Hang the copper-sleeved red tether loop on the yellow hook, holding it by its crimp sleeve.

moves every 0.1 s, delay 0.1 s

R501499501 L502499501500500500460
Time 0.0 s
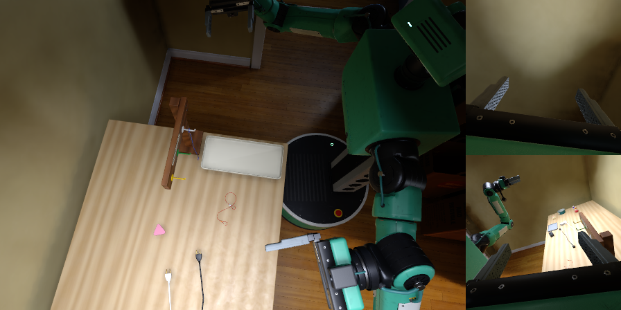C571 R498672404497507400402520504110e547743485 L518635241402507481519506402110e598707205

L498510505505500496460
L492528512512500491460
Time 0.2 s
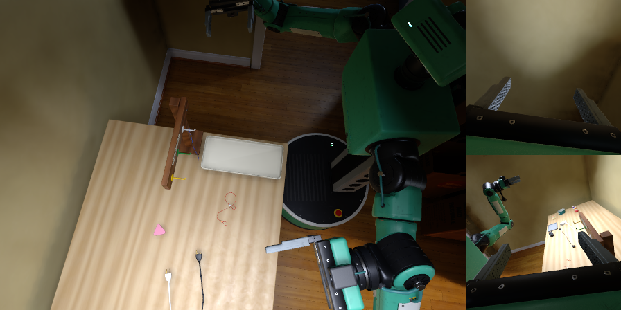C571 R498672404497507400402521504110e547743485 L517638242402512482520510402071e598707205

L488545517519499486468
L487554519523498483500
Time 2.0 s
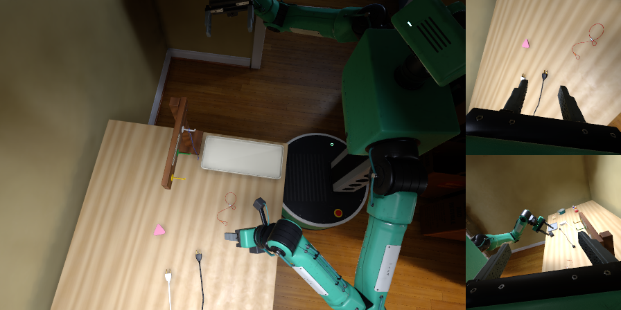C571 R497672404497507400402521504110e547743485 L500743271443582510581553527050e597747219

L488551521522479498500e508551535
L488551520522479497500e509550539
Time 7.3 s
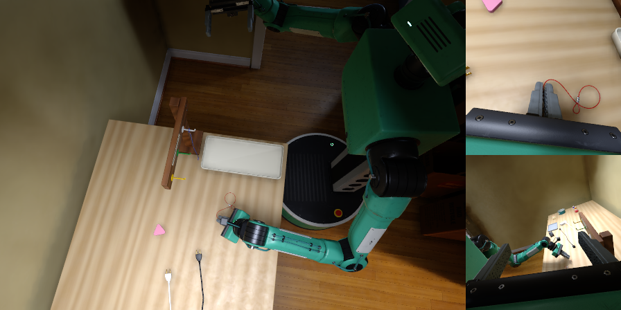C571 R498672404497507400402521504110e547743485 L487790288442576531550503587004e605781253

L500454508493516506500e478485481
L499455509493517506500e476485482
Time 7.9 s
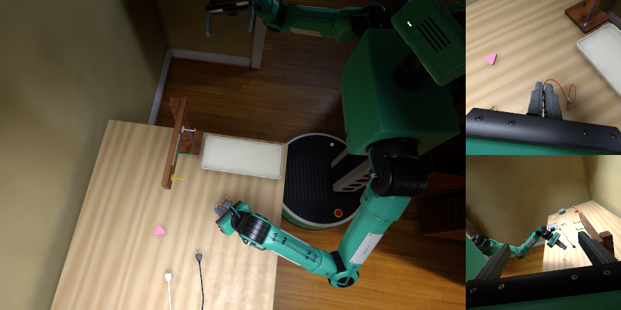C571 R497672404497507400402521504110e547743485 L487762294445574539575524562004e590771242

L498455514493517507500
L498456515493517506500e465481495
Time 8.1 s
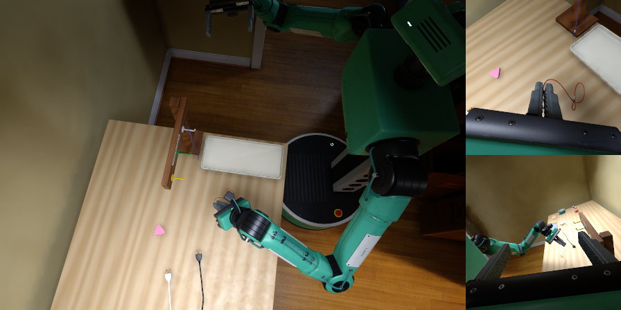C571 R497672404497507400402521504110e547743485 L486753297446573541581531550004e583766239

L498456515493517506500e463481499
L497456515493517507500
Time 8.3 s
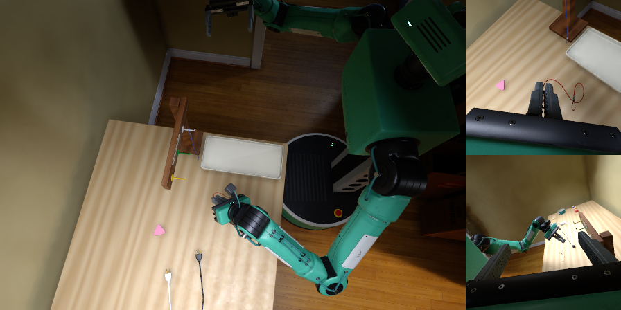C571 R497672404497507400402521504110e547743485 L486744300448574544585537539004e576762239

L496457516493517507500
L494457517493517507500
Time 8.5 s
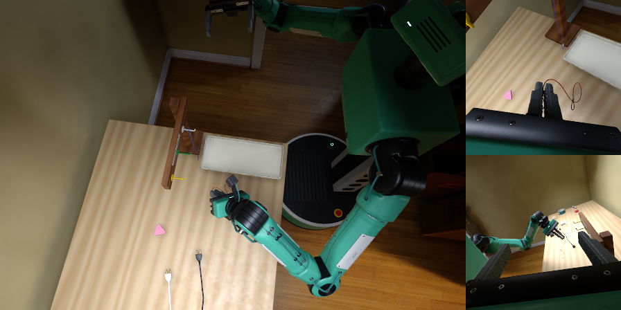C571 R497672404497507400402521504110e547743485 L485735303450574546587543526004e568757238

L493457517493516507500
L491458517493516507500e459475512
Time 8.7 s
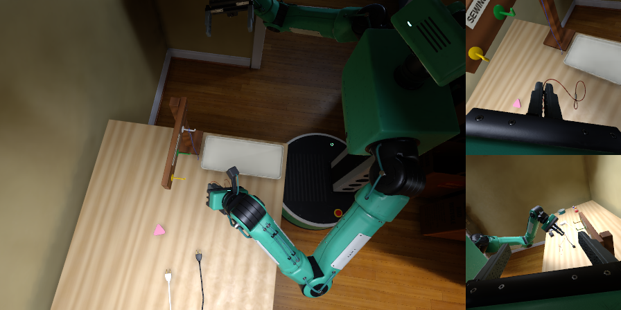C571 R497672404497507400402521504110e547743485 L483726307452574548587548513004e560751239

L489461517493516506500e460475515
L485466517493516506500e463475516
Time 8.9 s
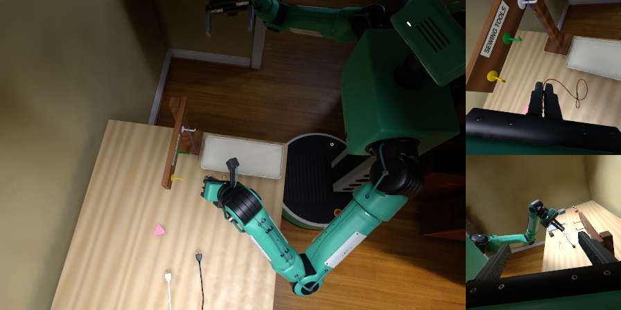C571 R497672404497507400402521504110e547743485 L480718310455574549586552500004e552746242

L482471516494514506500
L483482511495511505500
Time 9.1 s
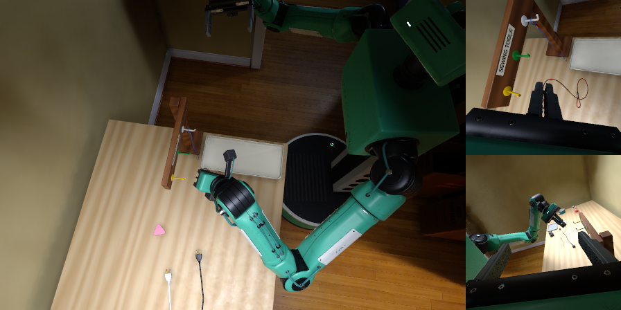C571 R497672404497507400402521504110e547743485 L476712314457575550583555488004e545741245

L487492506497507504500
L493498502499503502500
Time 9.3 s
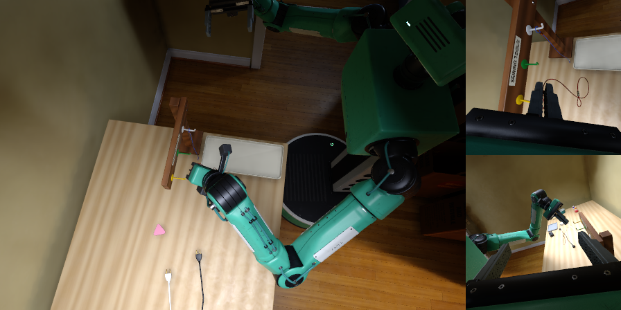C571 R497672404497507400402521504110e547743485 L473710315458575551580557482004e542739247

hold
hold
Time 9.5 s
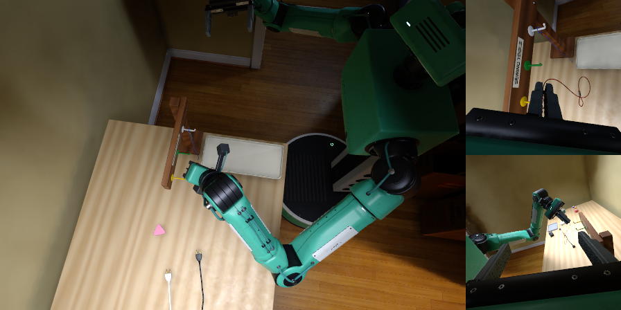C571 R497672404497507400402521504110e547743485 L472710315458575551580557481004e542739247

L501499500
hold
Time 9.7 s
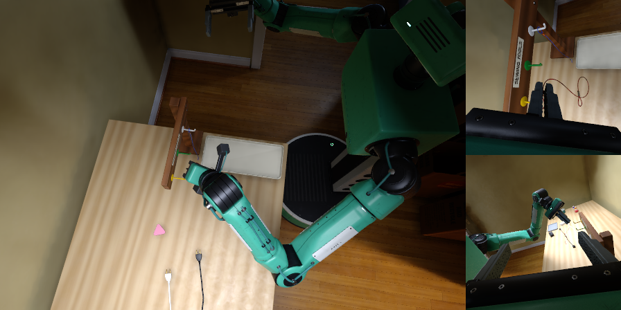C571 R498672404497507400402521504110e547743485 L472710315458575551580557481004e542739247

hold
hold
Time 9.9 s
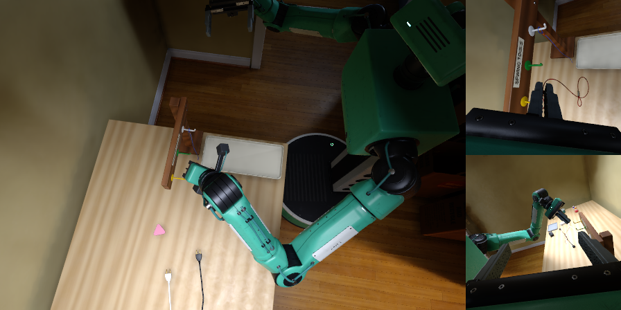C571 R497672404497507400402521504110e547743485 L472710315458575551580557481004e542739247

hold
L496501498500500499500
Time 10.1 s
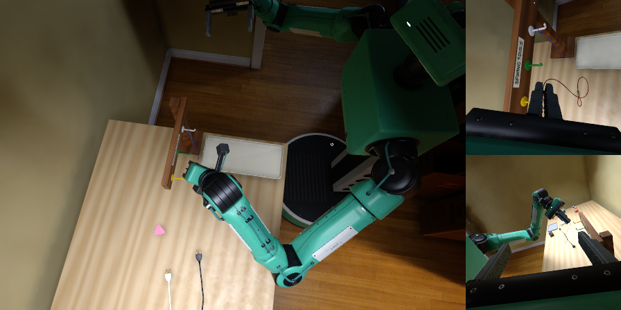C571 R497672404497507400402521504110e547743485 L472710315458575551580557481004e542739247

L490503496
L487509497500501498500
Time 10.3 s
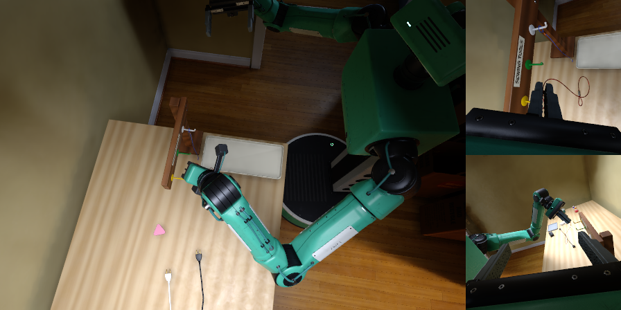C571 R498672404497507400402521504110e547743485 L470711315459576551581556481004e541738247

L488514499
L492515500499500505500
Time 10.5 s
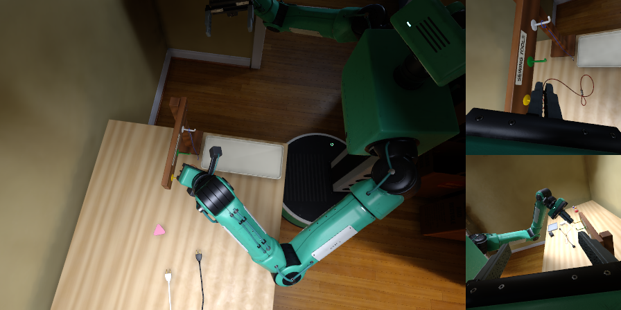C571 R497672404497507400402521504110e547743485 L467714314461576551581555481004e541739248

L496513500497499512500
L498509499496499516500
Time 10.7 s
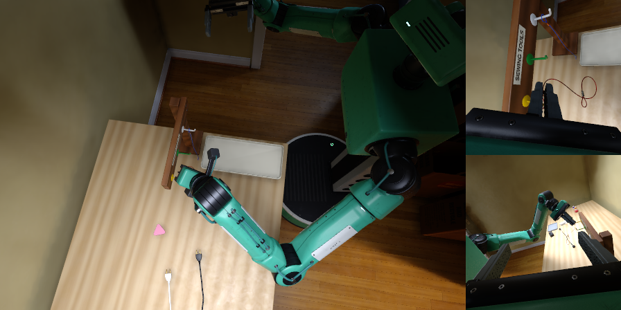C571 R497672404497507400402521504110e547743485 L466717314455574550577561480004e544742247

L497506500496500518500
L497504500496500517500
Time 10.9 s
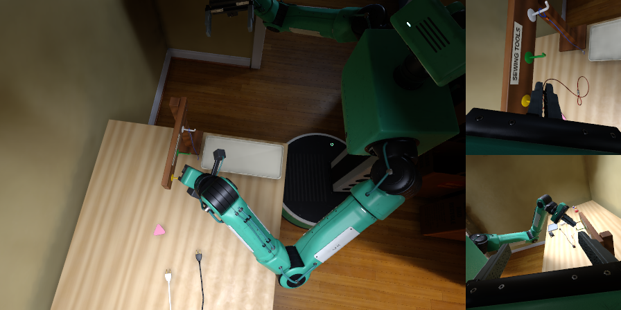C571 R498672404497507400402521504110e547743485 L465719314446569547569569478004e547744245

L497503501496500516500
L496501500497500514500
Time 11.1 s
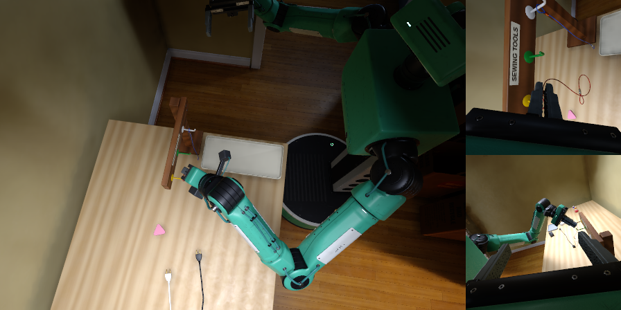C571 R498672404497507400402521504110e547743485 L464719314438564545560576476004e550747244

L496501500497500512500
L497500500498500510500e507509502
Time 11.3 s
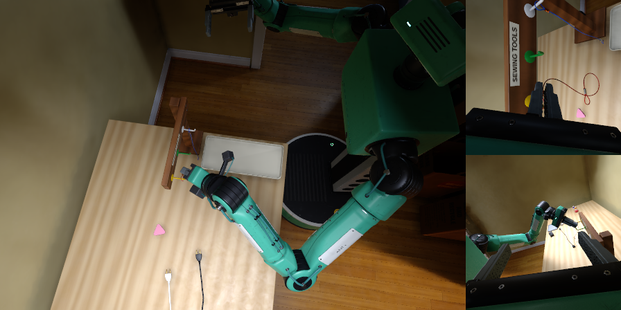C571 R497672404497507400402521504110e547743485 L463720314433559544553580474004e552748243

L497500501498500508500
L498500501499500505500
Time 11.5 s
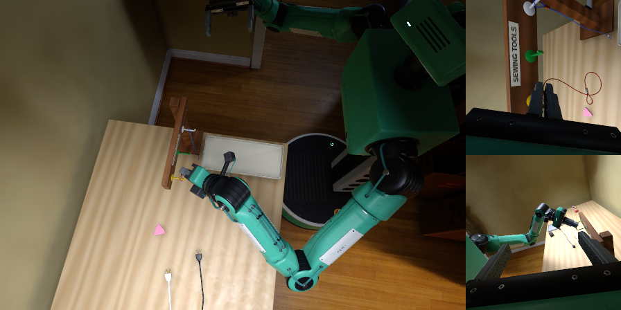C571 R497672404497507400402521504110e547743485 L462720315429556543549583472004e554750244

L498499500499500504500
hold
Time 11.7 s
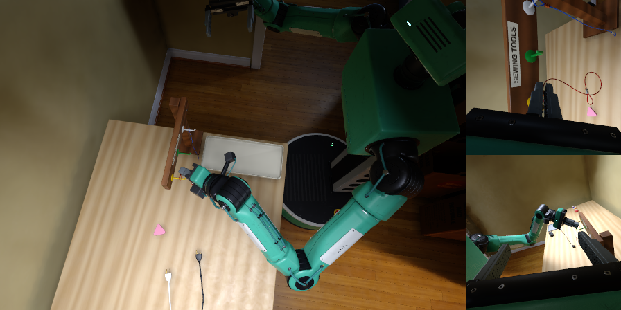C571 R497672404497507400402521504110e547743485 L461720315428554543546584472004e554751244

hold
hold
